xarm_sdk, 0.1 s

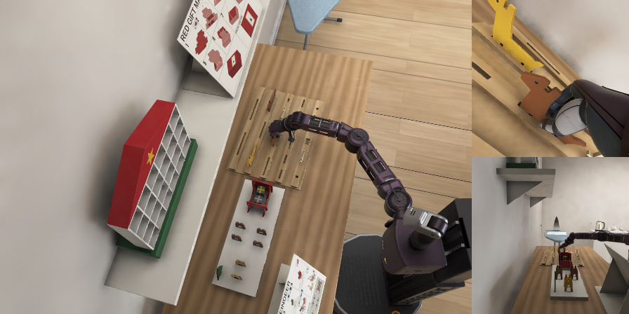R 515 -588 40, -1 0 -100, 95 -32 -1, 1, tips 12 32 105, 17 46 106, 3 46 105, -10 58 103, -23 59 92. Base. Camera 577 332 1794, 7 -42 -90, -100 1 -8
arm.set_servo_cartesian([515.0, -587.9, 40.0, -179.6, 0.0, 71.2])
arm.set_gripper_position(15)
arm.move_thumb(12.2, 31.5, 104.7)
arm.move_index(17.2, 45.6, 105.6)
arm.move_middle(3.5, 45.5, 105.4)
arm.move_ring(-10.5, 58.0, 102.6)
arm.move_little(-23.3, 59.2, 91.5)
base.move(0.0, 0.0, 0.0)

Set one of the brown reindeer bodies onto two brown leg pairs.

arm.set_servo_cartesian([515.0, -588.3, 42.9, -179.6, 0.0, 71.2])
arm.set_gripper_position(0)
arm.move_thumb(12.5, 44.7, 99.2)
arm.move_index(17.0, 39.8, 103.5)
arm.move_middle(3.8, 39.6, 102.8)
arm.move_ring(-10.4, 58.5, 102.6)
arm.move_little(-23.2, 59.8, 91.8)
